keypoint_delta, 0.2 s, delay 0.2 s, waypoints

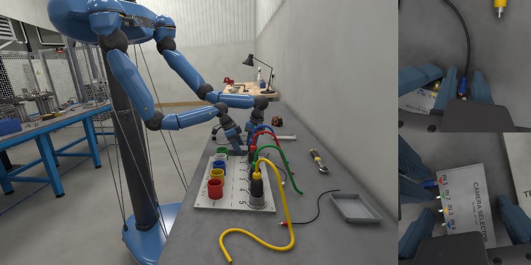R 173 426 971, 39 91 -11, -26 -1 -97, 94. L 235 424 1010, -20 98 5, 94 21 -25, 23. Base. Camera 444, -3 31 95, 100 9 0

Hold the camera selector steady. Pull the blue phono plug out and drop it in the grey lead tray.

R501499500488501462508502539 L500500500478495506522505494 B500500500
